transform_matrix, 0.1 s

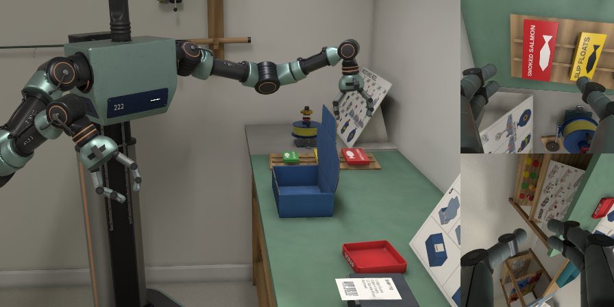R 521 -299 188, 46 33 -82, 30 81 50, 25, tips 0 -22 146, 12 20 146, -12 20 146. L 471 692 185, 11 4 -99, -68 -72 -11, 97, tips 0 58 146, 12 -56 147, -12 -56 147. Base. Camera 1550 -906 664, -70 64 -31, 68 73 -2
right matrix: -0.832 0.304 0.463 0.521 0.481 0.812 0.330 -0.299 -0.276 0.498 -0.822 0.188; gripper: 0.025; thumb: 0.000 -0.022 0.146; index: 0.012 0.020 0.146; middle: -0.012 0.020 0.146
left matrix: 0.725 -0.681 0.106 0.471 -0.688 -0.725 0.045 0.692 0.046 -0.106 -0.993 0.185; gripper: 0.097; thumb: 0.000 0.058 0.146; index: 0.012 -0.056 0.147; middle: -0.012 -0.056 0.147
base: 0.000 0.000 0.000

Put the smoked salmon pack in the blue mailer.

right matrix: -0.832 0.304 0.464 0.521 0.481 0.812 0.331 -0.300 -0.276 0.499 -0.822 0.188; middle: -0.012 0.021 0.146
left matrix: 0.725 -0.681 0.108 0.471 -0.688 -0.725 0.046 0.692 0.047 -0.107 -0.993 0.186; gripper: 0.098; index: 0.012 -0.057 0.146; middle: -0.012 -0.057 0.147
base: 0.001 0.014 -0.038
